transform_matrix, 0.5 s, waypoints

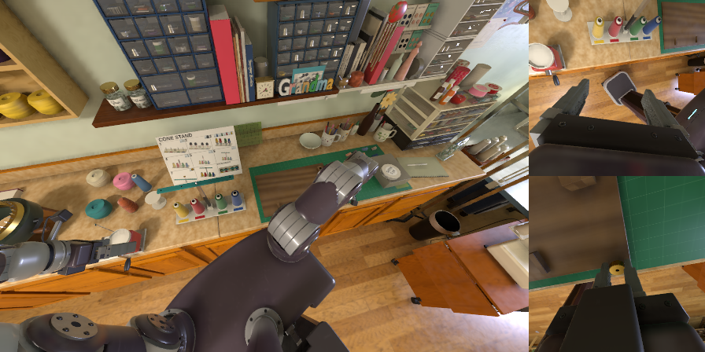R 90 -657 39, 5 -1 -100, -46 -89 -1, 27. L 359 222 386, 13 -41 -90, -69 -69 22, 94. Base. Head -38 56. Camera -4 -46 931, 44 -34 -83, -62 -79 0
right matrix: 0.888 -0.457 0.045 0.090 -0.458 -0.889 -0.008 -0.657 0.044 -0.014 -0.999 0.039; gripper: 0.027
left matrix: 0.708 -0.695 0.127 0.359 -0.599 -0.686 -0.414 0.222 0.375 0.217 -0.901 0.386; gripper: 0.094
base: 0.000 0.000 0.000
head: -0.667 0.978

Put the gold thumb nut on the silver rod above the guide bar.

right matrix: 0.855 -0.460 -0.241 0.108 -0.442 -0.888 0.126 -0.667 -0.272 -0.001 -0.962 0.038; gripper: 0.017
left matrix: 0.708 -0.695 0.126 0.359 -0.599 -0.686 -0.414 0.222 0.374 0.218 -0.901 0.385
